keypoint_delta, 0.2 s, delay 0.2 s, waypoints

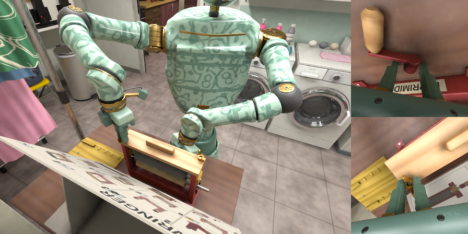R -162 413 398, 1 100 0, 68 0 -73, 15. L 10 601 427, -28 94 -19, 56 0 -83, 36. Base. Camera 619, 1 64 77, 100 -1 0

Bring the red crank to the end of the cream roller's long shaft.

R501499500509500488489501511 L500500500480500530520500470 B500500500
